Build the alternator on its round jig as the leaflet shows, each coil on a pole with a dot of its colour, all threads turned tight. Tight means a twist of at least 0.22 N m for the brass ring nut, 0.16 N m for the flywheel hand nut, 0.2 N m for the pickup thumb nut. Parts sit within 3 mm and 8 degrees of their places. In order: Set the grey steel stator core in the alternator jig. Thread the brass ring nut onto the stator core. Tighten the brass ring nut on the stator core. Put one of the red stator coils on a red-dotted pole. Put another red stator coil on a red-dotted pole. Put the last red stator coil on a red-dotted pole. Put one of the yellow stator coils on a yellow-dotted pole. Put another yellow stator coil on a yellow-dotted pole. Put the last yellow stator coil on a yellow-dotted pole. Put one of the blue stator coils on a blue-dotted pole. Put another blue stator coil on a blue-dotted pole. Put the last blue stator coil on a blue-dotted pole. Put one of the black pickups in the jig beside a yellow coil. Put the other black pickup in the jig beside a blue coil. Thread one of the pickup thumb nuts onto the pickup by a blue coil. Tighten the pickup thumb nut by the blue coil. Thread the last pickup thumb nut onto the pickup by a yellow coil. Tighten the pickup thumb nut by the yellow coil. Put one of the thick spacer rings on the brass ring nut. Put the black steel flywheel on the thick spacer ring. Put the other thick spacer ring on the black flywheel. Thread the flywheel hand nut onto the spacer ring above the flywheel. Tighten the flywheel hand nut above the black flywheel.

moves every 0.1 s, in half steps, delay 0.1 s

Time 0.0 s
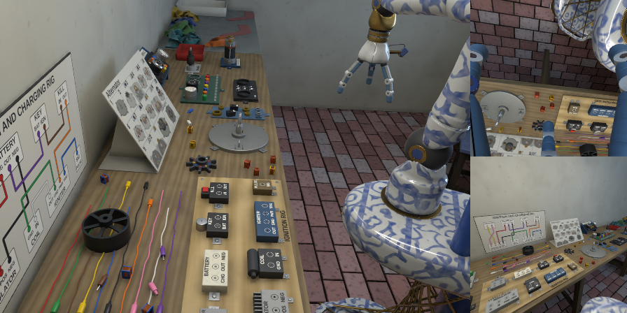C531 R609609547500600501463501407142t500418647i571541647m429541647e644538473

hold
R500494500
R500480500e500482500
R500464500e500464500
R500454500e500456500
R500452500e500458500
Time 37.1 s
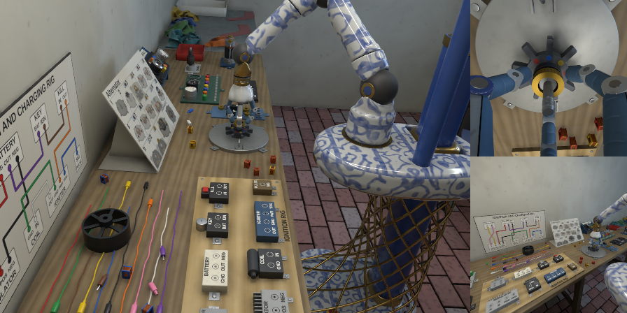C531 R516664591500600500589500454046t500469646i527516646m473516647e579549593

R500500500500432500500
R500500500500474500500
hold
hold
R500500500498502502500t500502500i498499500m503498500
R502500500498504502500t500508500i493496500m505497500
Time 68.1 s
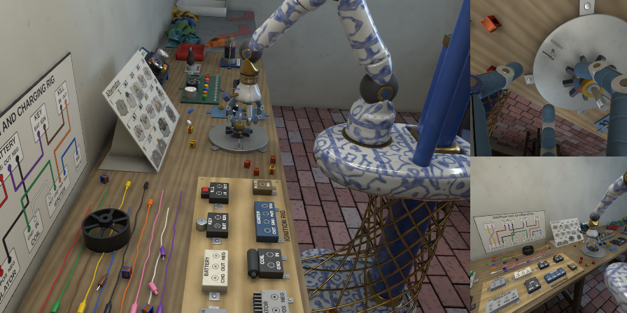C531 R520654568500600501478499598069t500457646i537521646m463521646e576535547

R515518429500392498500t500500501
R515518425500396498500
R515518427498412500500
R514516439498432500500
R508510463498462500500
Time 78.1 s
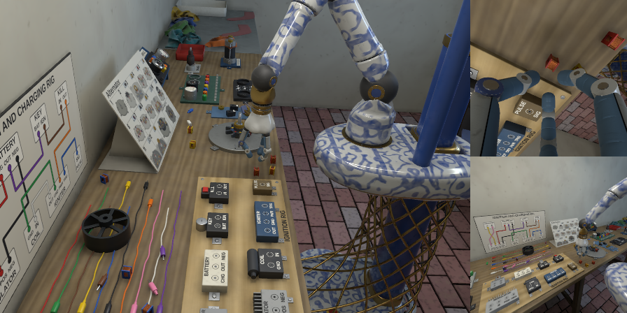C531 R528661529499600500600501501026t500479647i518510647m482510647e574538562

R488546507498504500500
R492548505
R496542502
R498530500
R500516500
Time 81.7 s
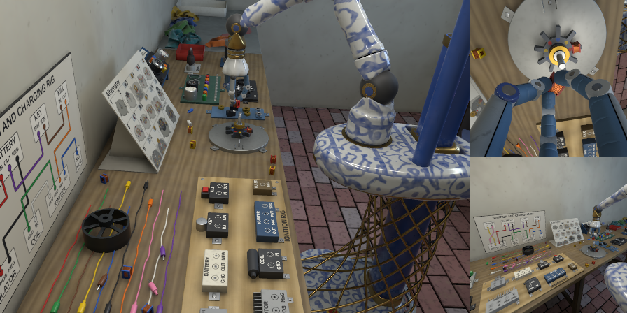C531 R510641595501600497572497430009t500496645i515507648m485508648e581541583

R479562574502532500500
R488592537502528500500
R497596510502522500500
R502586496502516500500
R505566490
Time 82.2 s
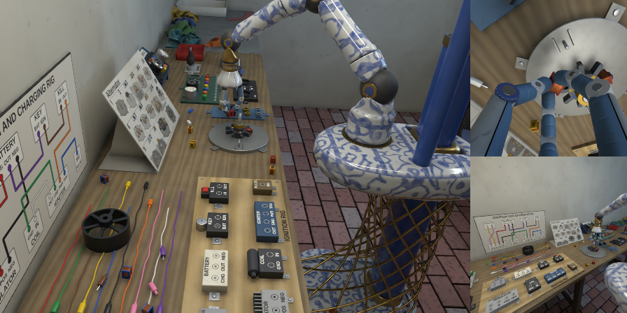C531 R506661609501600496551496414009t500496645i515507648m485508648e572553592

R505548490502504502500
R504524494
R502506496500500500500
hold
R500500500
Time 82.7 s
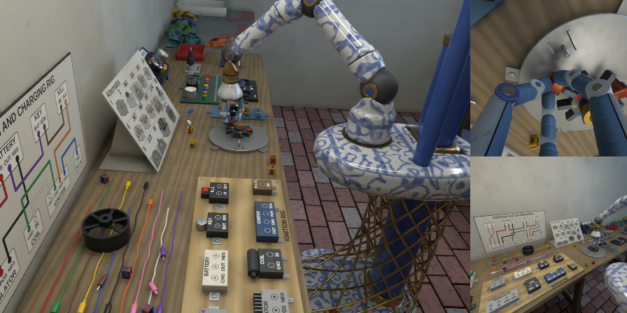C531 R507669607501600497549497413009t500496645i515507648m485508648e569557593

R500500500
R500498500502502502500
R500496498504502504500
R502496494
R505498492
R505500492
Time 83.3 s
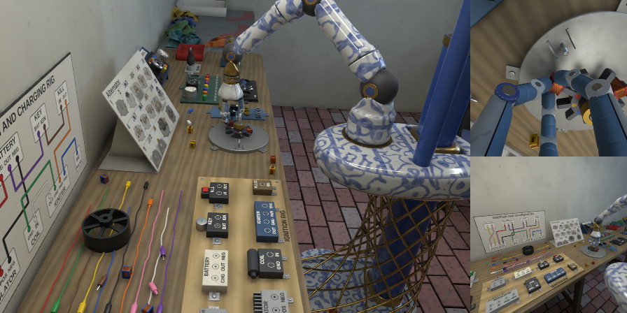C531 R507669607499600499548499412009t500496645i515507648m485508648e569555592

R505498492
R505498490
R505500490
R505500492
R505498492
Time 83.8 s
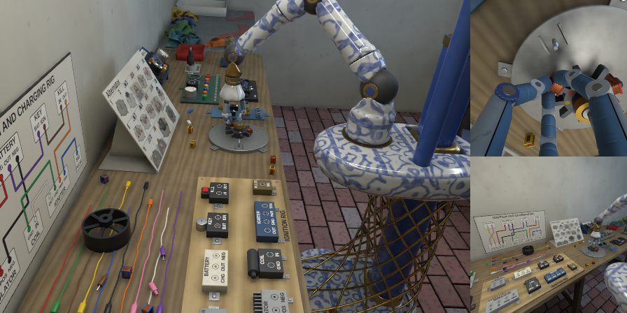C531 R509669604499600499548499412009t500496645i515507648m485508648e570554591

R505498492
R503500492
hold
R502500498
hold
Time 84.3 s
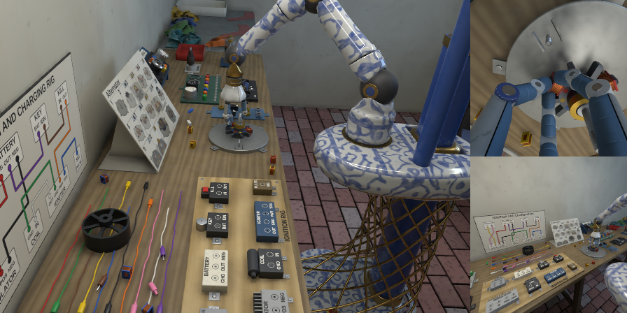C531 R509669602500600499548499412009t500496645i515507648m485508648e570553590

hold
R498498502t500500499i498500499m501500499
Rt500500499i499500500
R500498500t500499500i500501500m500501500
Rt500498501i501500500m500501500
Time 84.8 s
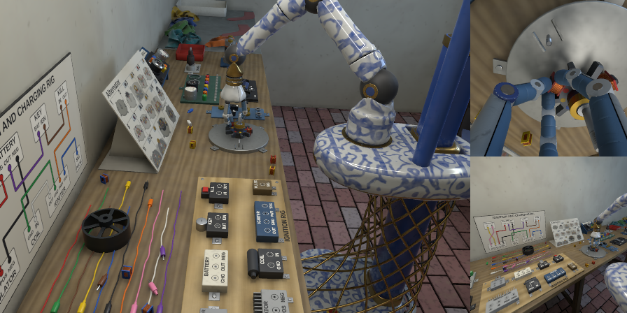C531 R509669602500600499548499412011t500496645i516508648m484509648e570553590

R502496500t500497501i501501500m499501500
R500492500t500497500i502501499m498501499
R500470500500498500500t500492500i504503499m496502499
R500446500500492500500t500487501i505504499m495503499
R502420500500482500500i502503499m498502499
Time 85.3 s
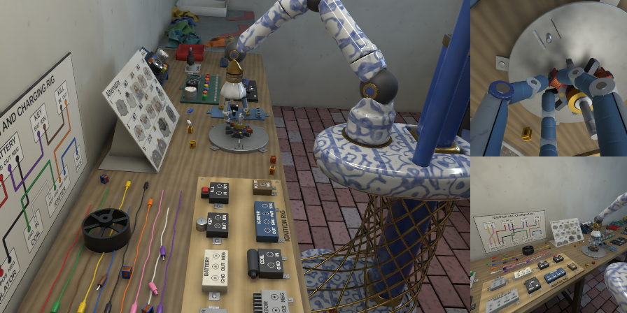C531 R510664602499600499549499413020t500489645i519509647m481510647e572551589

R504408496500474500500t500493501i499501500m501500500
R520412471500464500500i497499500m502499500
R540430439500456500500
R554466414500450500500t500499500
R562502402500448498500
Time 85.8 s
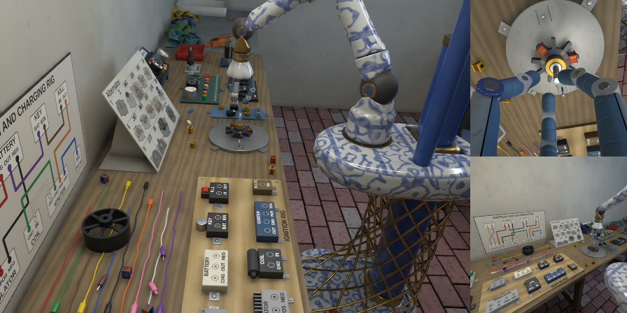C531 R515643594498600500574501432026t500480647i519511647m481511647e583539583

R565522397500446498500
R567526397500446498500
R567528397498448498500
R563530400498452498500
R560536404498456500500
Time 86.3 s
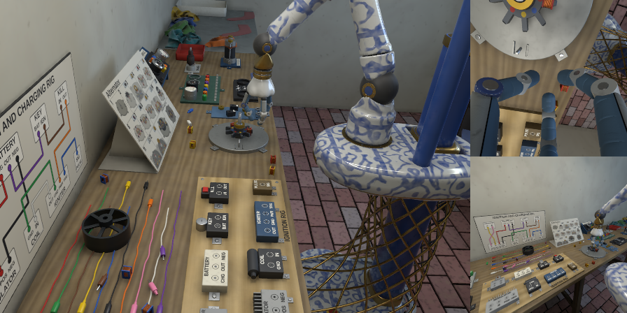C531 R532649566499600500597501475026t500479647i518510647m481511647e592531572

R554538414500462500500
R542544435500472498500
R527544456498480498500
R513530479
R504510494
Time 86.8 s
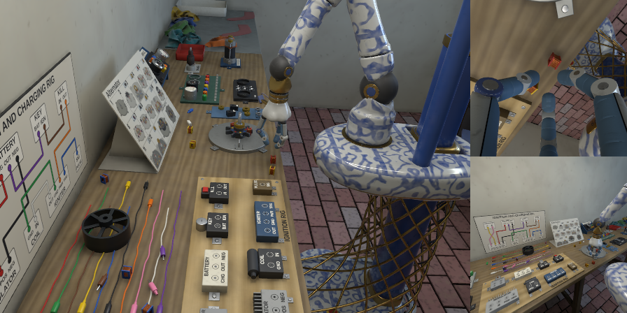C531 R543660548500600500600500503026t500479647i518510647m481511647e588531566

R502500500500500500500
hold
R498502502t500497500i502502500m498501500
R494518506t500496500i503502500m497502500
R491534513498498500500
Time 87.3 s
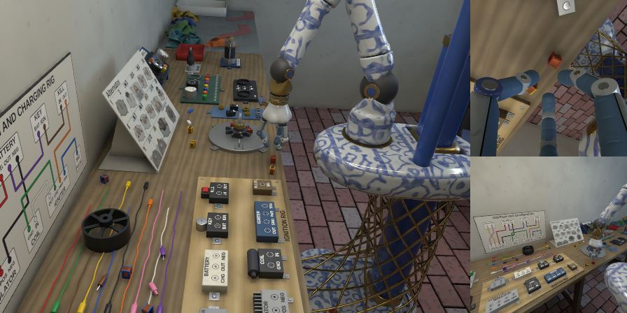C531 R543661548500600500600500503029t500477647i519511647m481511647e587532566

R491544513
R493548511500498500500
R494542504
R498530500
R500514500500500502500
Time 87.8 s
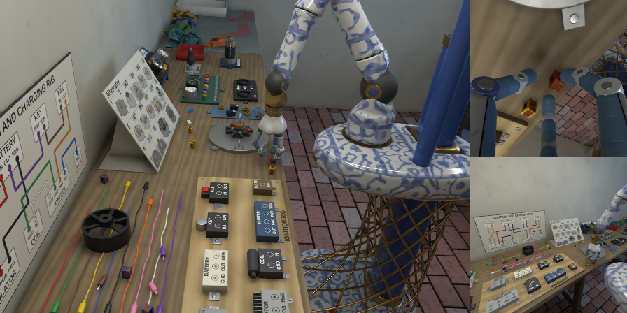C531 R541673550500600499600500504034t500475647i521512647m478513647e576538570

hold
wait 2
R500500500
Rt500507502i494496500m506497501
hold
Rt500508501i493496500m506496500
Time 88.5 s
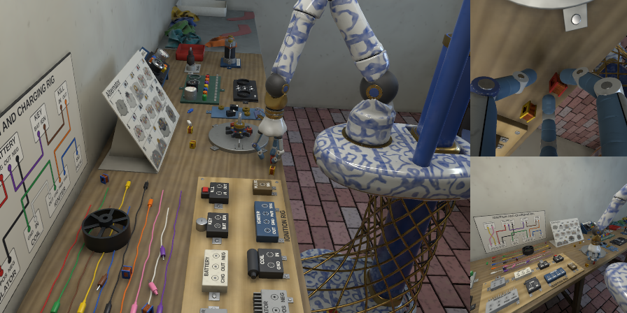C531 R541674550499600499600501504031t500476647i520512647m479512647e575539569

Rt500512498m505497499
Rt500513497i496498499m505497498
Rt500511497i494498498m508496497
Ri492497497m510495496
Ri490497495m512496495
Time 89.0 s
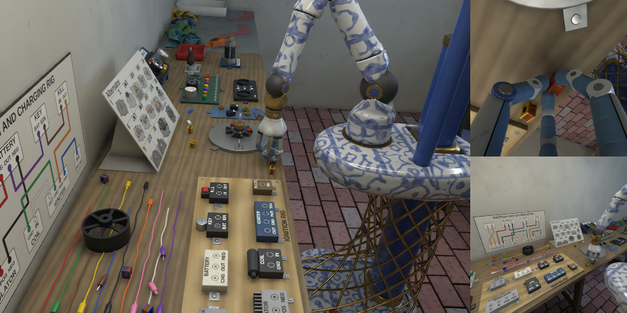C531 R541674550499600499600501504012t500494646i516508648m484508647e575539569

Ri488498495m513498495
Rt500501499i487499495m513499495
hold
hold
R500474502
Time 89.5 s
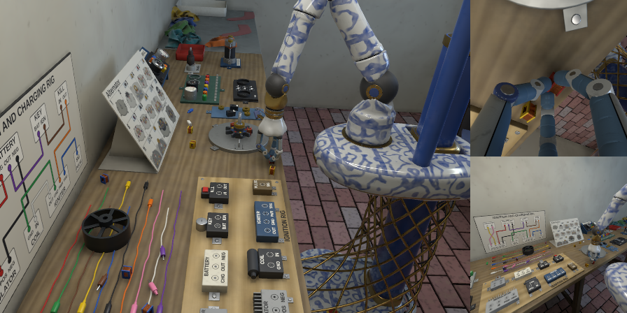C531 R541674550499600499600501504009t500495645i515507647m485507647e575539569

R498448504500508500500
R492442507500544500500
R485452509500584500500
R477466514500604498500
R473476516500610498500
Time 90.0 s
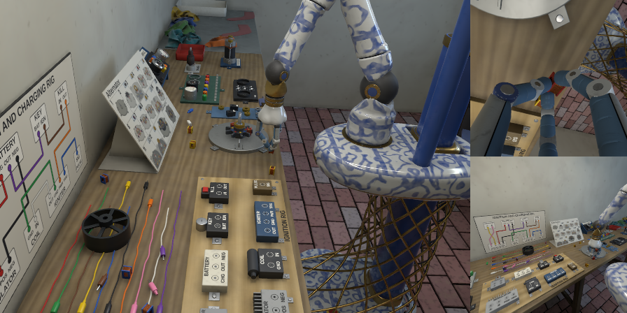C531 R539663552499600499596501473009t500495645i515508647m485507647e584533567

R471484518502612500500
R471490516502608500500
R473492516502608500500
R473492516502610500500
R473494516502610502500
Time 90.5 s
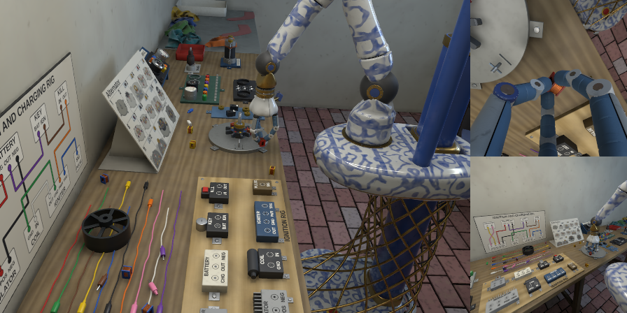C531 R532659556500600500528500404009t500495645i515508647m485507647e583532562

R475496516502608502500
R475494516500610502500
R475494516500610500500
R475496516500610500500
R475498514502608502500
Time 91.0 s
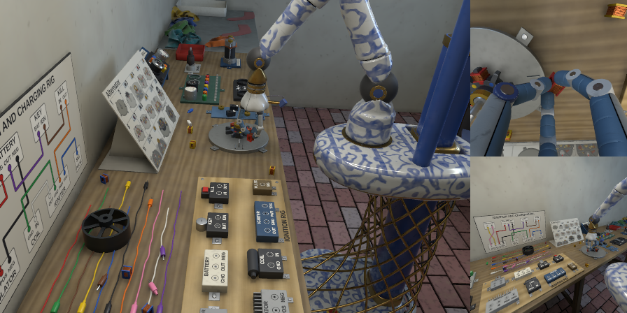C531 R525657561500600500432500427009t500495645i515508647m485507647e580533558

R475498514502610502500
R475498516502610502500
R475498518502610502500
R475498516500608502500
R475498516500608502500
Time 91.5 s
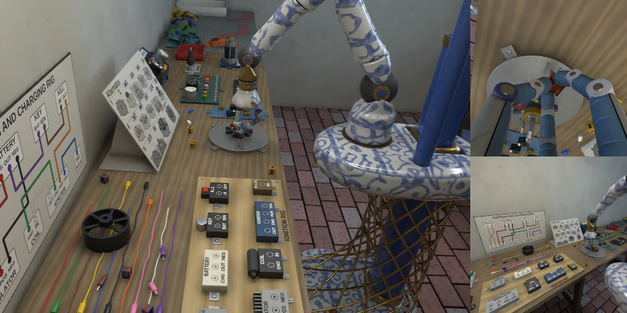C531 R519657565500600501402500520009t500495645i515508647m485507647e575536553

R473500516502608500500
R471500516502610500500
R471504516502610502500
R471508518502610504500
R471514518502610502500
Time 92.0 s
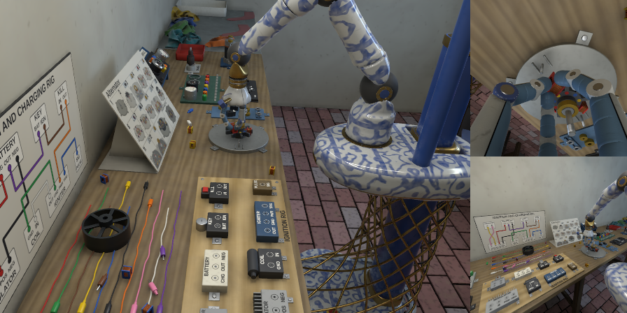C531 R511657570501600501464499593009t500495645i515508647m485507647e568540548

R477528518502608502500
R483538515502600502500
R493542515502564502500
R501540512
R503526508
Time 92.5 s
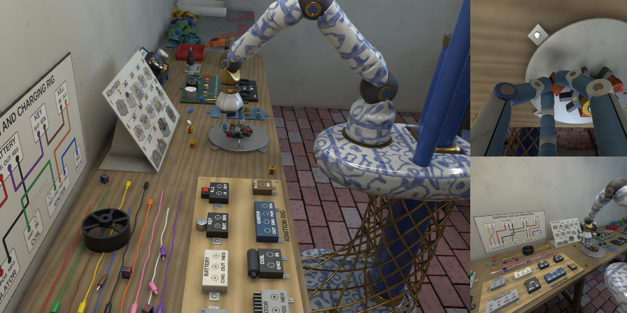C531 R506665574501600502550498587009t500495645i515508647m485507647e559548543

hold
hold
hold
R500500500500500500500
hold
R502500500502498500500
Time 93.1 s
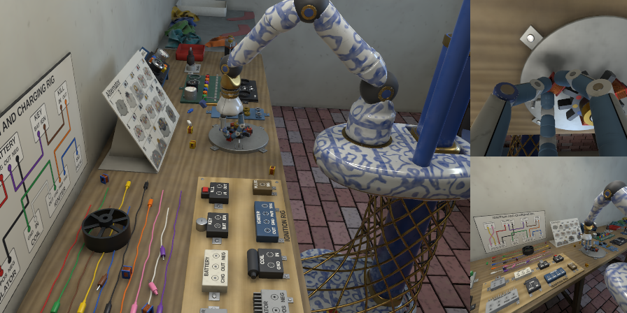C531 R506669575501600502550498586009t500495645i515508647m485507647e558550544

R504502502508496497500
R506502504508496495500
R505500508
R505500510502498500500
R507500510
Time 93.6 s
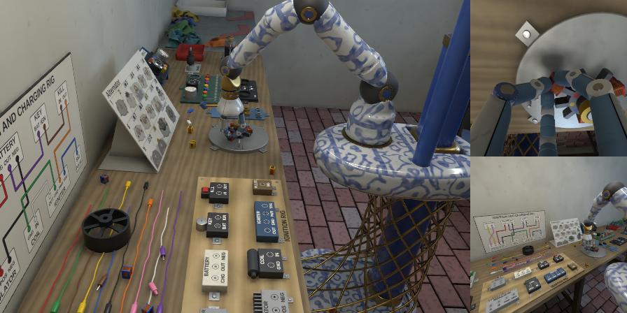C531 R507669576503600506548494587009t500495645i515508647m485507647e557550542

R507500508500500500500
R505498510
R505498510
R505500508
R505500508
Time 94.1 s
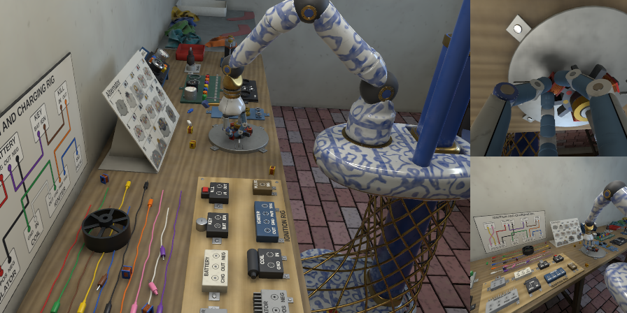C531 R509669579503600506548493587009t500495645i515508647m485507647e558550543

R505500510
R505500508
hold
hold
R500498500i498500500m501501500
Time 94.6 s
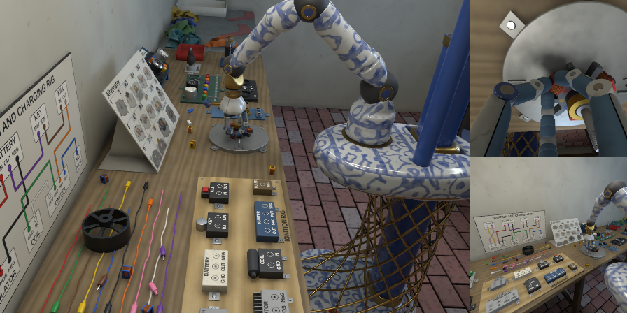C531 R510669580503600506548493587009t500495645i515508647m485507647e558549544

Ri499500500m501500500
R500496500t500499500i500500499m500500499
Rt500498500i501500499m500500499
Rt500497500i501501499m499501499
R500494500500498500500t500497500i502502500m498501500
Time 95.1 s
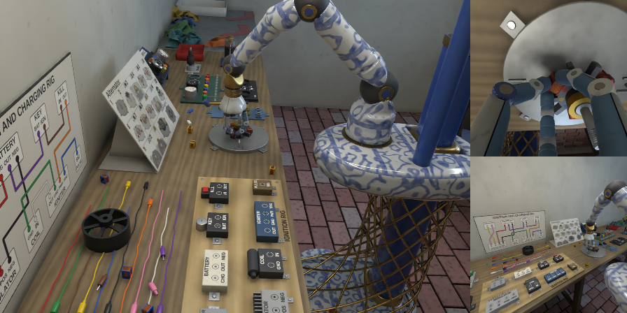C531 R510669580503600506548493587012t500494645i517508647m483507647e558549544

R496474502500490500500t500492501i504503500m496503500
R486458507498478498500t500488502i504503500m496504500
R465460518496450498500t500489502i501502500m499502500
R444474532496422496500t500493501i498500500m501501500
R436484536496406496500
